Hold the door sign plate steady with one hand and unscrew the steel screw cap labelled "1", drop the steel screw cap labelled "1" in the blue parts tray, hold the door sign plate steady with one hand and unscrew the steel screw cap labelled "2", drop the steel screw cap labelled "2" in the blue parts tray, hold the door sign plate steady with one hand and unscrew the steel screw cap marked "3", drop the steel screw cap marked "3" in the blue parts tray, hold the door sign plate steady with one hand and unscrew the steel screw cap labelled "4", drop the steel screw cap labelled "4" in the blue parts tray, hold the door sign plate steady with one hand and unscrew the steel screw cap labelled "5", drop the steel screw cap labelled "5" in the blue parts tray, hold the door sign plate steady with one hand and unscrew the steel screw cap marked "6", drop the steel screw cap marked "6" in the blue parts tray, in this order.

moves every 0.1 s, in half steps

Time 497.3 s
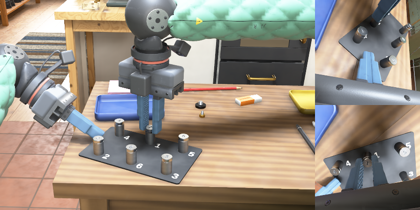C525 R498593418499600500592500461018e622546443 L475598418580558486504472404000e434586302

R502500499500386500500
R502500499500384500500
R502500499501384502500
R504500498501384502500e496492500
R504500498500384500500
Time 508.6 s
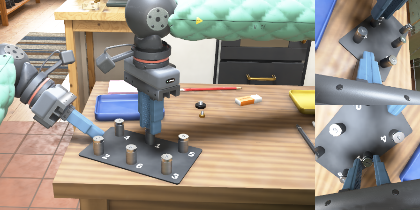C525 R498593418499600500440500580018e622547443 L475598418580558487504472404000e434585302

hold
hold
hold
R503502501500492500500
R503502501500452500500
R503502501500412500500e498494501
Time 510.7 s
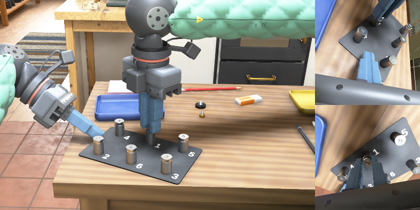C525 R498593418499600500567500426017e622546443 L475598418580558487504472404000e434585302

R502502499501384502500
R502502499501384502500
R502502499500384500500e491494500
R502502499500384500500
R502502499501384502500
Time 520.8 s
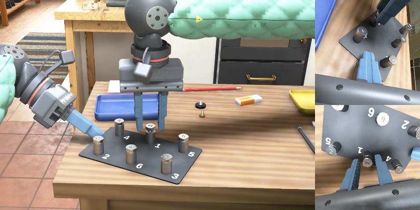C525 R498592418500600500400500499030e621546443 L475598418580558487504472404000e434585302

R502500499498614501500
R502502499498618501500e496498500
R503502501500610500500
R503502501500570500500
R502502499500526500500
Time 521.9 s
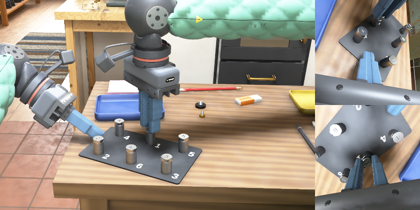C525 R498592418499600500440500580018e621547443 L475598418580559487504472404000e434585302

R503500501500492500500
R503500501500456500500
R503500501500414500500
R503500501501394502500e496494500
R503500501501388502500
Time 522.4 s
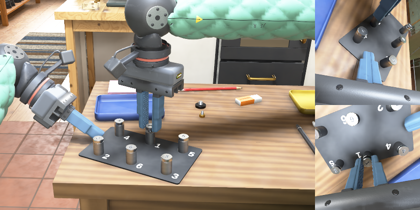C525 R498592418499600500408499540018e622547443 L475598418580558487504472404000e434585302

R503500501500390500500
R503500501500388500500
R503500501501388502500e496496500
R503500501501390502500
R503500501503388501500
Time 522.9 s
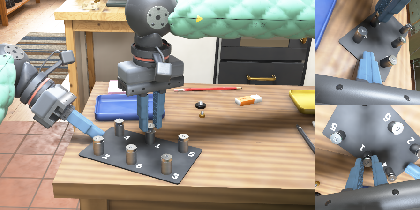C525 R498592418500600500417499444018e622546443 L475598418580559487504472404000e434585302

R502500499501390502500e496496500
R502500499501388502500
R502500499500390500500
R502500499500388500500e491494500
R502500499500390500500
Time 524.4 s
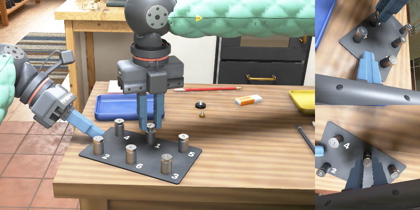C525 R498592418500600500590500543018e622545443 L474598418580558487504472404000e434586302

R502500499501388502500e496496500
R504500498500396500500
R503498501500432500500
R503494501500474500500
R503490501
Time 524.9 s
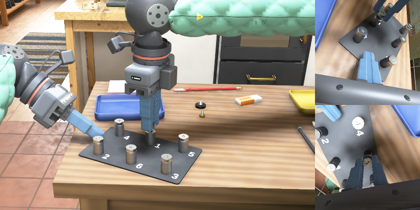C525 R498591418499600500540501592018e622544443 L474598418580559487504472404000e434585302

R503490501
R503494501
hold
hold
R500486504500518500500
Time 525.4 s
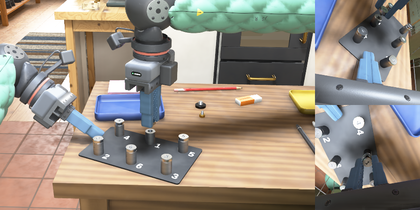C525 R498590418499600500540500592018e622544443 L474598418580559487504472404000e434585302

R495470512500538500500
R478456531500560500500
R458456555500578500500e457472499 Le501502502
R441470579500586500500
R433490594500586500500
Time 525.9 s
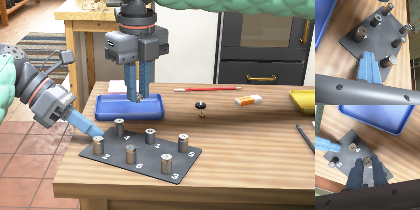C525 R490580429500600500583500556018e615539443 L474598418580559487504472404000e434585302

R433520594500588500500
R442546581503588501500
R461560555503586501500
R478562536503584501500
R491552518501570502500e483518497
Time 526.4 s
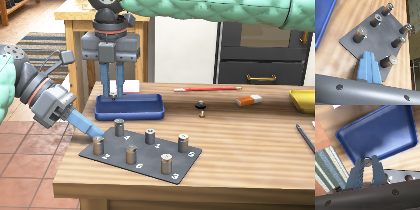C525 R477590447500600500598500481018e603544442 L474598418580558486504472404000e434585302

R496538506501550502500 L504508500
R501516502501528502500
hold
R503500501
hold
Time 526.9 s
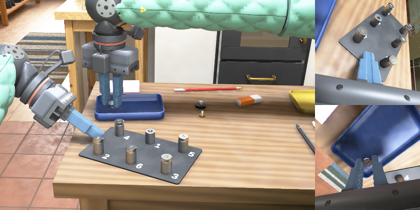C525 R476595448500600500591500458018e603545442 L474598418580559486504472404000e434585302

R503502501500500500514
R503502501500500500512
hold
hold
R502500499500504500500
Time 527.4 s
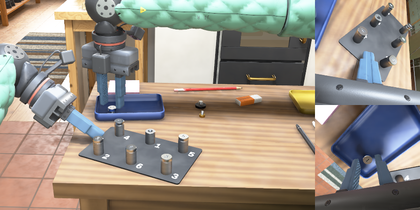C525 R476595448500600500591500458030e602545442 L474598418580559486504472404000e434585302

R502492499500522500500
R503482496500546500500
R503468492500572500500
R504456485500592500500
R502450468500602500500
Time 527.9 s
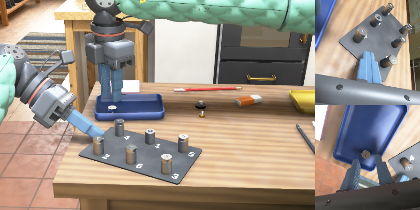C525 R476590447500600500567500426030e602543442 L474598418580559486504472404000e434585302

R500452451500598500500e487476500
R502462436500598500500e483478497
R502474428500598500500e483484497
R501488421500600500500
R501498421500596500500
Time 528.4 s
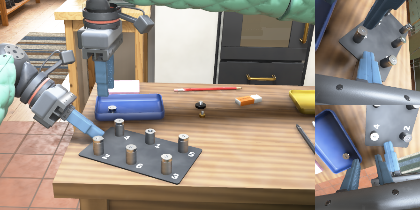C525 R476580430500600501477501403030e601539442 L474598418580559486504472404000e434585302

R501508421500596500500
R501516426498594501500
R502524432498594501500e476506496
R504532445500598500500e480504496
R502536459500604500500
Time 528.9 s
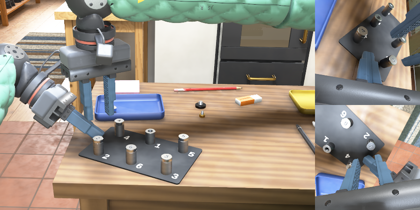C525 R475584411500600500411500455030e597540441 L474598418580559487504472404000e434585302

R501536475500608500500
R501530488500610500500
R502524495500612500500
R504522498500610500500
R503518501500598500500
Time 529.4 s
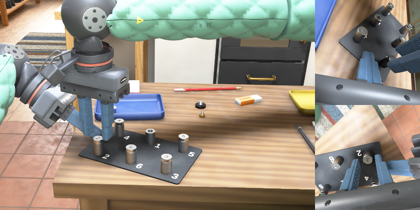C525 R475591407500600500409500541030e596545441 L474598418580559486504472404000e434585302

R503516501500580500500e497502499
R503510501500550500500
hold
hold
R502500499
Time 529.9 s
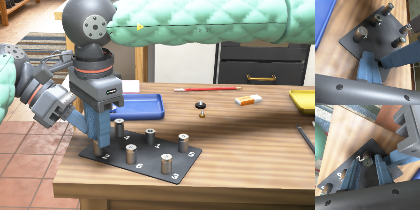C525 R475594408501600500440500580030e596545441 L475598418580559486504472404000e434585302

hold
hold
hold
R501500502500500500471
hold
hold
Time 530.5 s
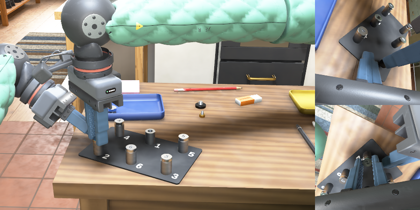C525 R475594408501600500440501580019e596545441 L474598418580559486504472404000e435585302

hold
R503500501501494502500
R503500501499454503500
R503500501498412501500
R503500501500390500500
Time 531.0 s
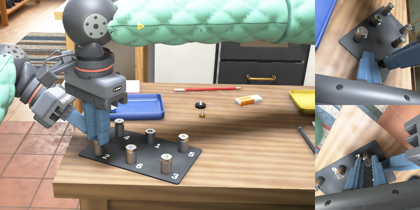C525 R475594408500600500425500566018e596546441 L474598418580559486504472404000e434585302

R502500499500382500500
R502500499500382500500e493490499
R502500499500384500500
R503500501500386500500
R503500501500384500500
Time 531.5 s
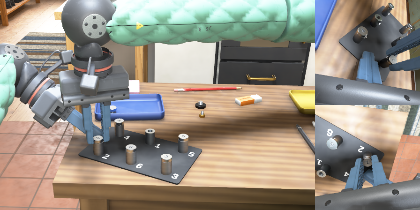C525 R475594408500600500409500458018e596544441 L474598418580559486504472404000e434585302

R503500501500384500500
R503500501500384500500e493490499
R503500501498386501500
R503500501498382501500
R503500501500384500500
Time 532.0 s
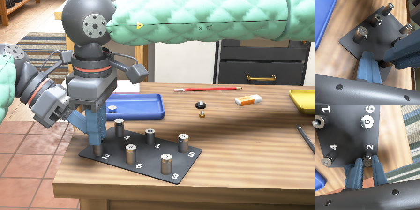C525 R474594408500600500491500400018e596544441 L475598418580559487504472404000e434585302

R503500501500384500500
R503500501500384500500
R503500501500386500500e493490499
R503500501500384500500
R503500501500384500500
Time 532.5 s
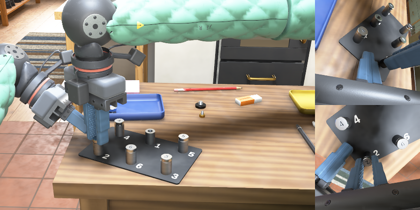C525 R475593407500600500581500441018e596543441 L475598418580559487504472404000e435585302

R503500501499384498500
R503500501499384498500
R503500501500384500500e490492498
R503500501498384501500
R503500501500382500500
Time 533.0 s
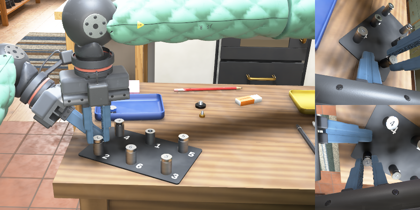C525 R475593407500600500595500530018e596543441 L475598418580559487504472404000e434585302

R503500501500384500500
R503500501500386500500e495492498
R503500501500394500514
R503500501500432500512
R502500499500472500500
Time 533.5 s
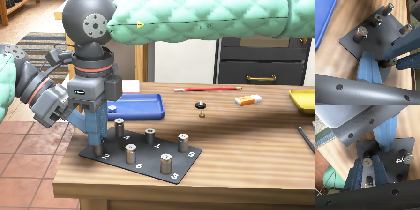C525 R475593408500600500526500596021e596542441 L475598418580559487504472404000e435584302

hold
R503500501500508500500
R503500501500546500500
R503500501500588500500
R502502499500610500500
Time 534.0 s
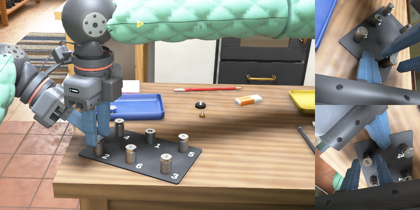C525 R475593408500600500551500586030e596542441 L475598418580559487504472404000e435584302

R502502499500614500500e490498498
R502502499500614500500
R503500501500616500500
R503500501501614502500
R503502501503616501500
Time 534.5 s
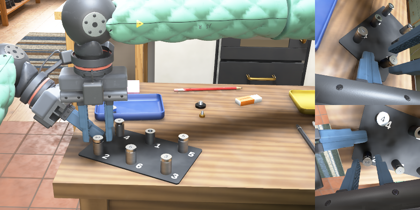C525 R475593408500600500600500500030e596543441 L475598418580559487504472404000e434585302

R502502499500612500500e490496498
R502500499500614500500
R503500501500616500500
R503500501500612500500 L504508498
R503502501500612500500
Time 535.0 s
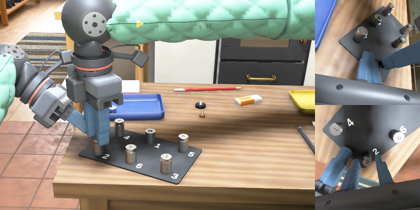C525 R475593408500600500552499415030e596543441 L475598418580559487504473404000e434585302

R502502499500616500500
R502500499502616499500
R502502499502614499500e495496498
R503500501503614501500
R503500501501614502500
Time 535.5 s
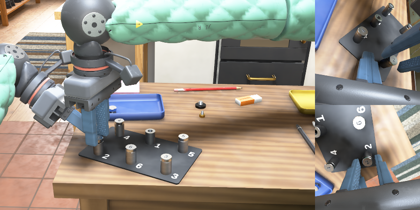C525 R474593408500600500453500412030e596543441 L475598418580559487504472404000e435584302

R504504498500614500500
R503500501500614500500e490498498
R503500501500616500500
R503502501500614500500
R502500499500614500500
